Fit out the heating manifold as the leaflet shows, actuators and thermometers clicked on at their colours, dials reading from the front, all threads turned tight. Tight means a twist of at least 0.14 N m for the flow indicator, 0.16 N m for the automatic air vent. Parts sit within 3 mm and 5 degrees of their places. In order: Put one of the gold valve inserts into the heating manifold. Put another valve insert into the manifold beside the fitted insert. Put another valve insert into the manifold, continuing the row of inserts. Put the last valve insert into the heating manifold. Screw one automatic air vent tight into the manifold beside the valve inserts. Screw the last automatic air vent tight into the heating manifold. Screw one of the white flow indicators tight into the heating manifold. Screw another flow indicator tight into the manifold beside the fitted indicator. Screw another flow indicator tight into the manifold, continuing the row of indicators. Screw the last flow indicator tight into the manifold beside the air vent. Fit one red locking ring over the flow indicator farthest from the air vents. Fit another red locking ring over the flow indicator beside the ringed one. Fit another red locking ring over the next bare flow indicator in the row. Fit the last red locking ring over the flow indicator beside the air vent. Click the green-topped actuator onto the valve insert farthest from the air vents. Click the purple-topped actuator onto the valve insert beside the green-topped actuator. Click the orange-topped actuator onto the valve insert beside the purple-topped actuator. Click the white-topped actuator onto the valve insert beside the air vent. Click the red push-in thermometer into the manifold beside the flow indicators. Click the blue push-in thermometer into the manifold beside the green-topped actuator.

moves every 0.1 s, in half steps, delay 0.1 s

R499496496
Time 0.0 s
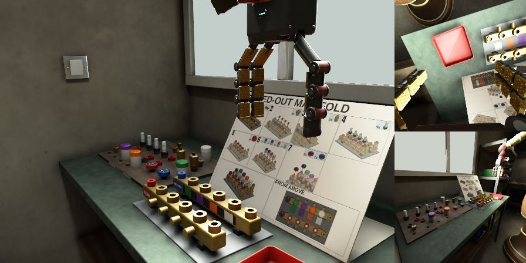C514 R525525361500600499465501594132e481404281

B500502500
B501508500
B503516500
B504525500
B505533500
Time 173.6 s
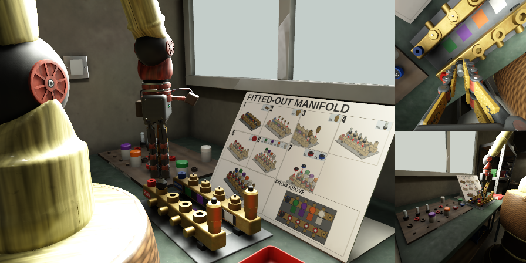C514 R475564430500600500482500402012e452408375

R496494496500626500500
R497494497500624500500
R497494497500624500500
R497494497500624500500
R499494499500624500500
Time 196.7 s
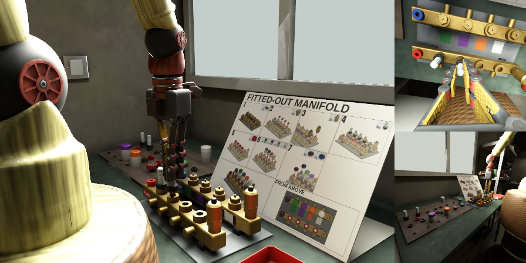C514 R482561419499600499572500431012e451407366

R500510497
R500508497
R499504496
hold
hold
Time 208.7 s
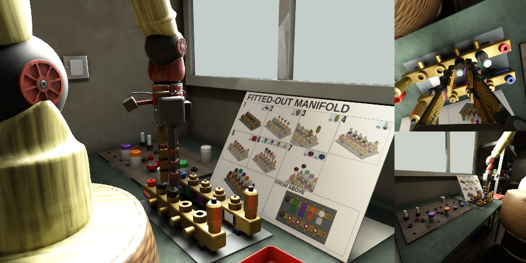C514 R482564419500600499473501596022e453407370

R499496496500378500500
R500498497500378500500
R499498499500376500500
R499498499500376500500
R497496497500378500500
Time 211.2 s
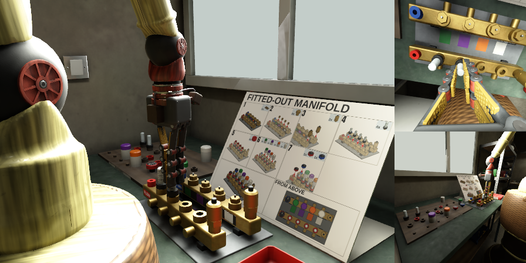C514 R482564419499600499573500432012e454407370

R500496497500550500500
R500496497500600500500
R500496497501622499500
R500496497501624499500
R500496497500624500500
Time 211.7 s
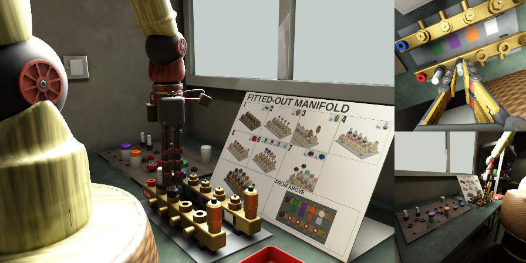C514 R482564419500600500514500401012e454407370

R500496497500624500500
R500496497500622500500
R500496497500622500500
R499496496499624499500
R497496497499624499500
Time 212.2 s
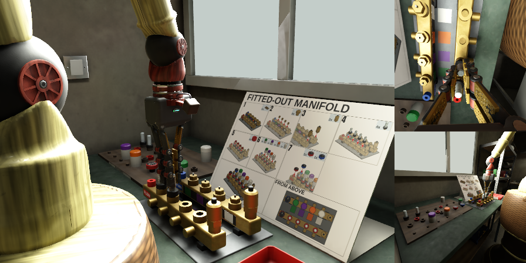C514 R482564419500600500417500444012e454407370

R497496497500622500500
R497496497500622500500
R497496497500624500500
R497496497500624500500
R497496497500624500500
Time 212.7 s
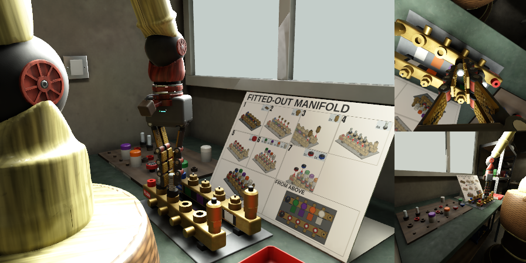C514 R482564419500600499414500551012e454407370

R497496497500624500500
R497496497500622500500
R499496499500622500500
R499496499500624500500
R499496499500624500500
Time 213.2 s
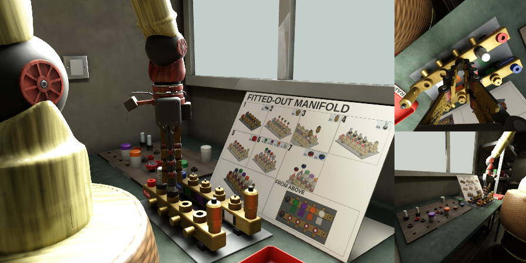C514 R482564419500600499508501600012e454407370

R499496499500624500500
R499496499500624500500
R499496499500624500500
R499496499500622500500
R499496499500622500500
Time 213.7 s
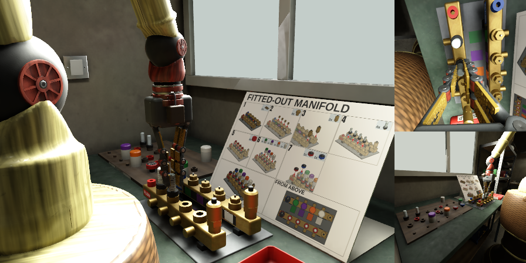C514 R482564418500600499593501536012e454407370

R499496499500616500510
R499496499500574500500
R499496499500528500500
hold
hold
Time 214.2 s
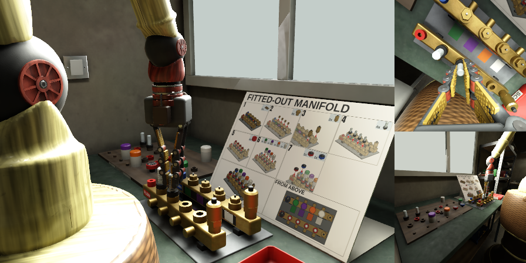C514 R482565419500600500596500471012e454407370

hold
R499498496500492500500
R499498496500452500500
R500496497500406500500
R500496497500384500500
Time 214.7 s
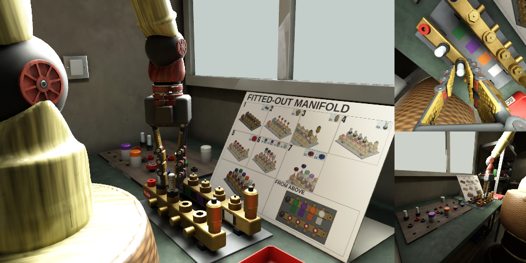C514 R482564419500600499600500494022e454407370

R499498499500380500500
R497498497500380500500
R500496497500380500500
R500496497500380500500
R500498497500380500500
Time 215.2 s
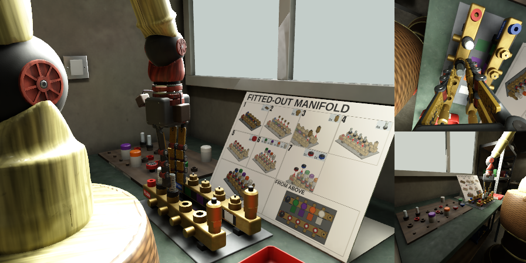C514 R482564419500600499552501586022e454407370

R497498497500380500500
R497496497500388500485
R500496497500428500500
R500498497500472500500
hold
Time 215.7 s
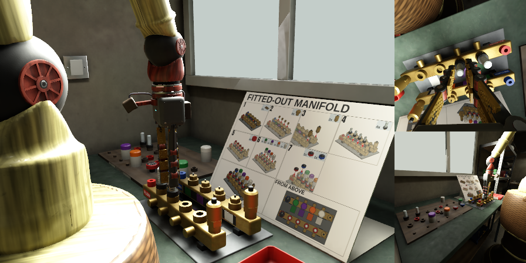C514 R482564419500600499468501595021e454407370

hold
R499496499
hold
hold
hold
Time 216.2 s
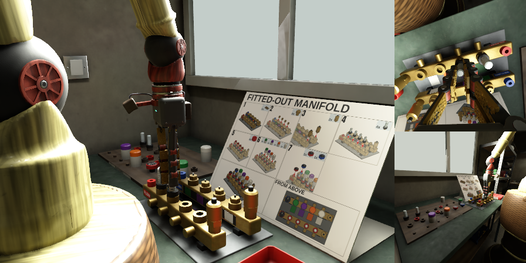C514 R482565419500600499468501595012e454407370

hold
R499496499500506500500
R499496499500540500500
R499496499500576500500
R499496499500596500500
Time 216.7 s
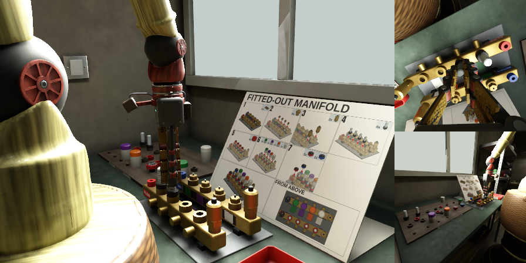C514 R482565419500600499486501599012e454407370

R499496499500600500500
R499496499500600500500
R499496499500600500500
R499496499500598500500
R499496499500598500500
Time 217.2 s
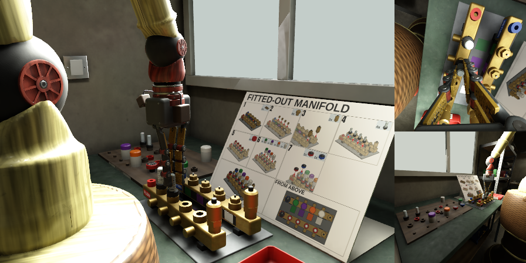C514 R482565419499600499569501572012e454407370

R499496499500600500500
R499496499501600499500
R500496497501590499500
R500496497500578500500
R500496497500560500500
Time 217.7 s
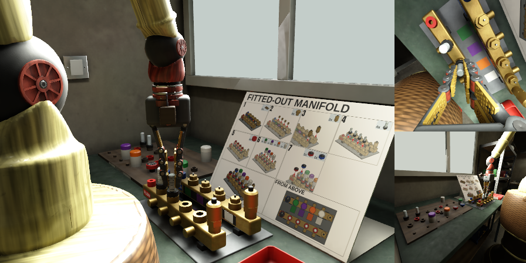C514 R482565419500600500600500497012e454407370

R500496497500544500500
R500496497500524500500
hold
hold
R500496497500502500510
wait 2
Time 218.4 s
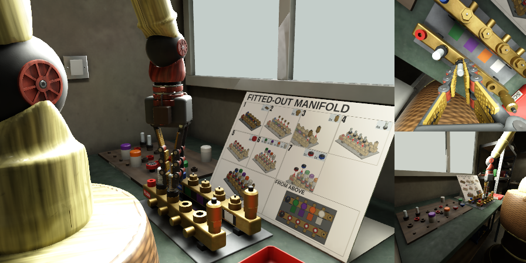C514 R482565419499600499596501471012e454407370

hold
hold
hold
R497498497
hold
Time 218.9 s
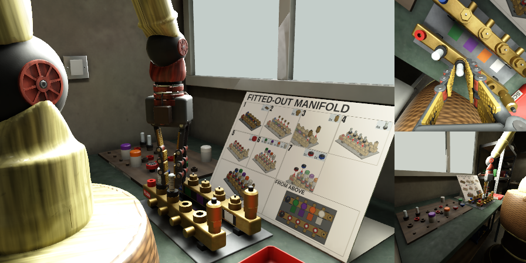C514 R482564419499600499596501470022e454407370

hold
hold
R500482497
R499464499500498500505
R496442513501494499500
R489432531500486500500
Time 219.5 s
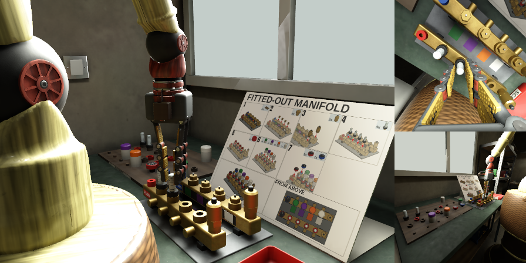C514 R482561419499600499596501471022e453406368

R483438565500466500500
R478456596500444500500
R472476619500430500500
R468490629499422501500
R466500630501420501500
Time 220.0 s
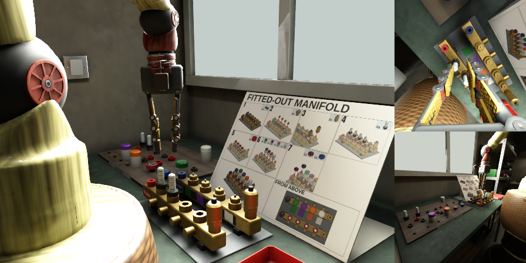C514 R478549435500600499600500501027e450404371

R468504629503420503500
R466506627503420503500
R468506629501418501500
R468508632503418500500
R468510632504420501500
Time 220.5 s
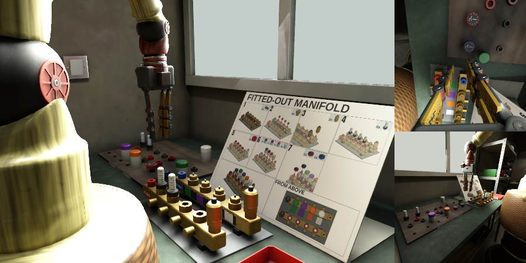C514 R469550473500600498569502572027e451412396

R469508630503420503500
R468508629503420503500
R469508630504420501500
R468508629503420500500
R469508630503418500500
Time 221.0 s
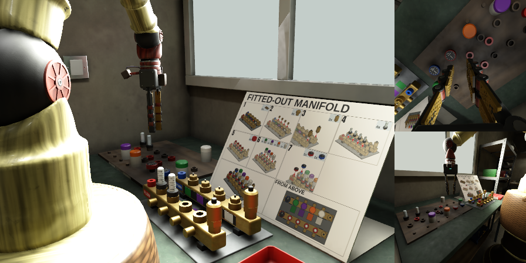C514 R461553508500600498503502600027e450427420

R468510629504420501500
R472514622504424501500
R472516613503428500500
R475520599503436500500
R479522586503446500500
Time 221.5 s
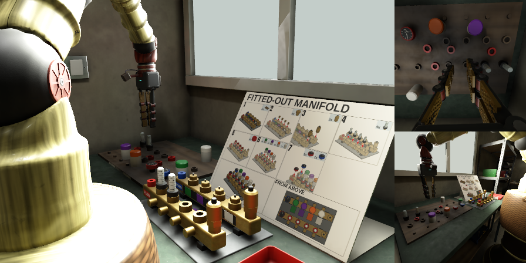C514 R453557541500600498438502578027e446451443

R483526568504460501500
R487530550504472501500
R493528530503484500500
R497520511
R499510499
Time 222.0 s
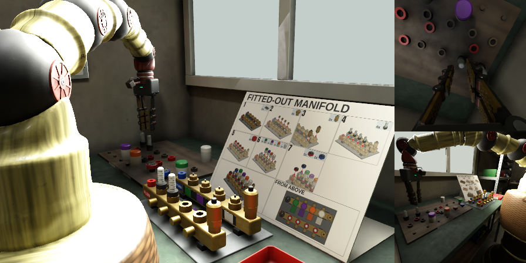C514 R449564559500600498416501554027e444476455

R500502494
hold
hold
hold
hold
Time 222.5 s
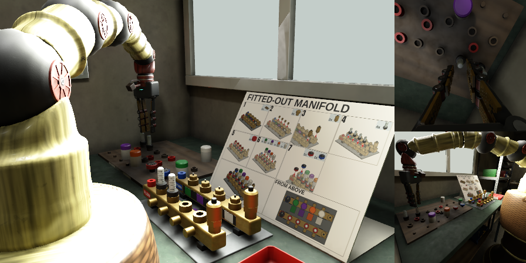C514 R449566559500600499415501553027e444477455

hold
R499494490
Re500538508
hold
hold
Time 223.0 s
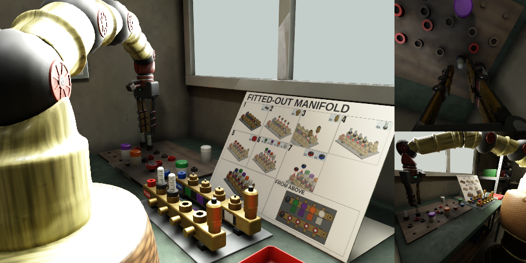C514 R449566559500600499415501553027e444477455

R499498496
R499504496
R497512494
R499520493
R499524493
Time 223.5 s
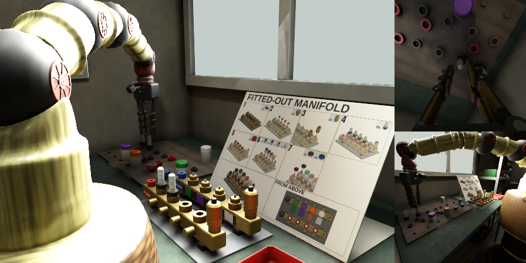C514 R449569559500600499415501553027e444478455

R500524494
R499520496
R500514494
R499506493
hold
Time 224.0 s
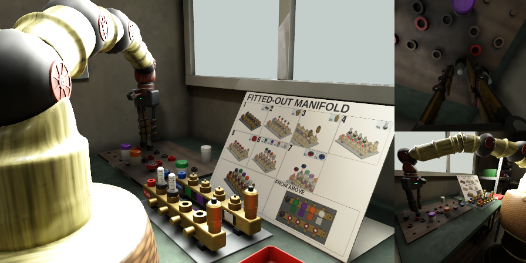C514 R449575559500600499415501553027e444482456

R497496494
hold
R500496494500500500480
hold
hold
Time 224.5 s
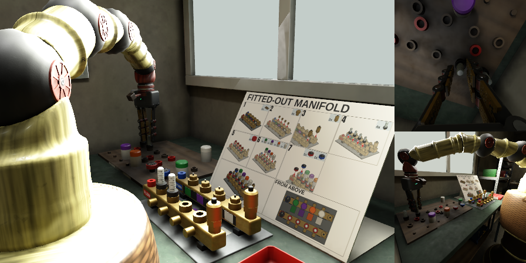C514 R449575559500600499415501553027e444482456

hold
R497496494
hold
hold
hold
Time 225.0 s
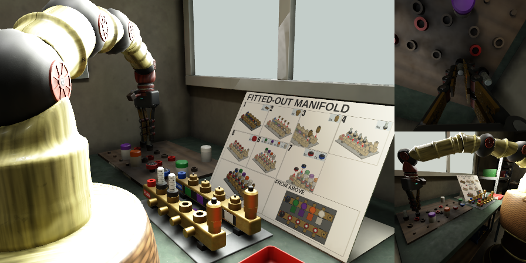C514 R449575559500600499415501553013e444482456

hold
hold
hold
hold
hold
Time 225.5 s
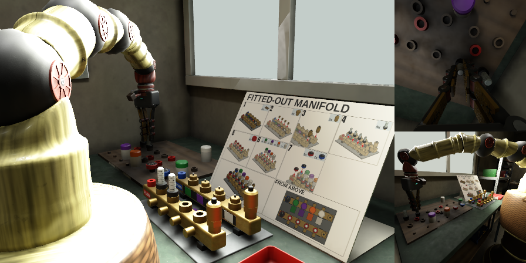C514 R449575559500600499415501553012e444482456

hold
R499482493
R500466489
R506442472500492500500
R511430449500482500500
R517430429500468500500
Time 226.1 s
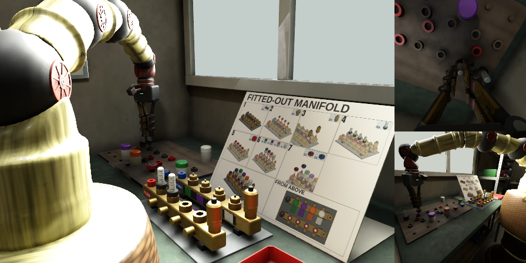C514 R449570557500600499414501552012e445475454

R521446414500458500500
R524460402497450500500
R528464390497442500500
R531468378497436500500e514410432
R532472371497432500500
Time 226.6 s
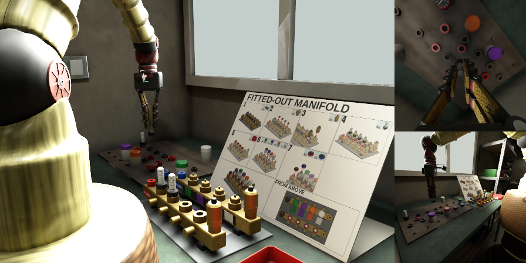C514 R456556531500600500400500508012e447445437

R532474371499432499500
R532480371497432500500
R531478373497432500500
R532478371497432500500
R532478371499432499500
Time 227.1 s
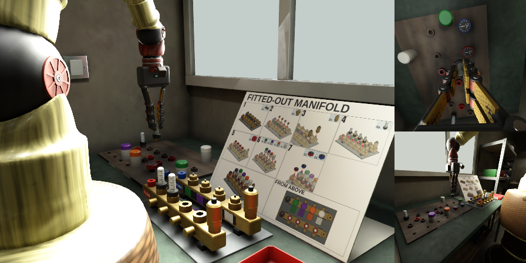C514 R464551501500600501411500454012e451423413

R532478371499430499500
R534478373497430497500
R534478373496432499500
R534478373497432500500
R532478371497432500500
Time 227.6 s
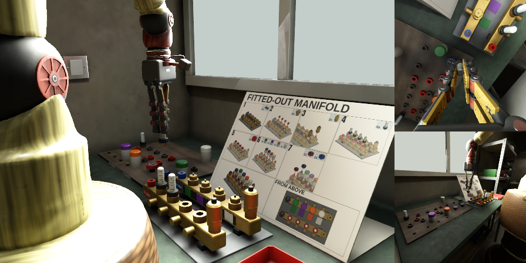C514 R474545464500600501460500408012e452410388

R534478373499432499500
R534478373497432497500
R535482371496432499500
R535488371496430499500
R534500375499432499500
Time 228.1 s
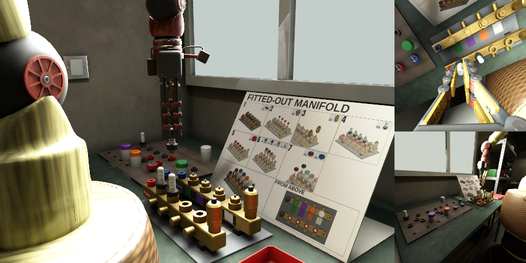C514 R482541431499600500521501402012e448403363

R531514384499438499500
R524532405496452499500
R517552438496472499500
R510564467497488497500
R506562486499496499500
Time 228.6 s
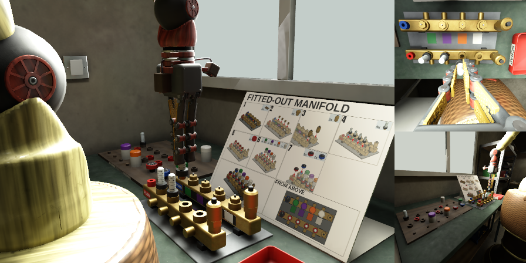C514 R488550407499600500559500419012e445402352

R501548496
R500528497
R499514496
hold
R499498499
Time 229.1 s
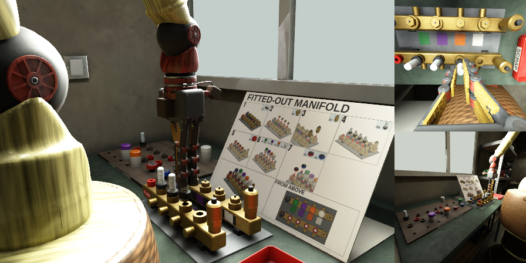C514 R489560406499600499560500420012e451405359

hold
hold
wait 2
R499498499
R499498501
hold
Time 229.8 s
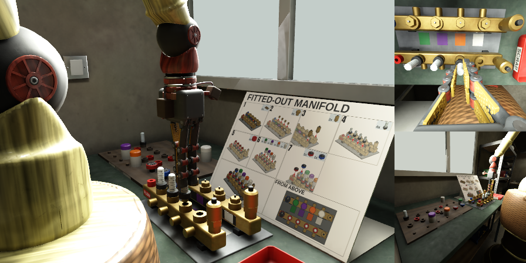C514 R489560407499600499560500420012e451406360

hold
hold
R500500497
R499504499
R499508499
R499510499
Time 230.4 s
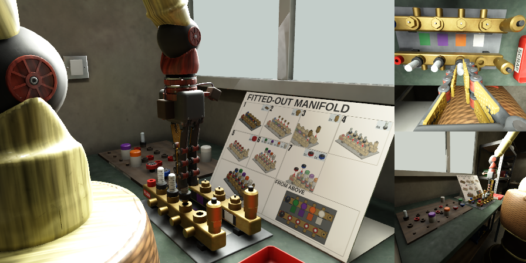C514 R489561407499600499560500420012e452406361

R500510497
R500508497
hold
R499502499
hold
